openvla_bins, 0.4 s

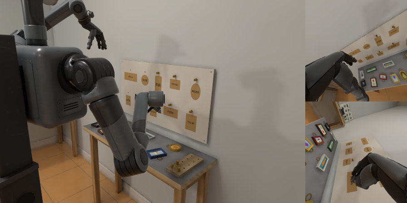R 31 47 1133, 39 56 73, -46 -57 68, 1, tips 18 38 123, 24 55 124, 6 56 124, -14 42 57. L -312 -304 1135, -2 96 26, -48 22 -85, 96, tips 17 13 122, 29 -106 123, 6 -107 125, -18 -107 121. Base. Camera 596, 2 -96 -26

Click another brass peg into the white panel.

97 78 170 144 125 91 0 128 128 128 128 128 128 128 128 128 128 128 128 128 128 128 128 128 128 255 128 128 128 128 128 128 128 128 128 128 128 128 128 128 128
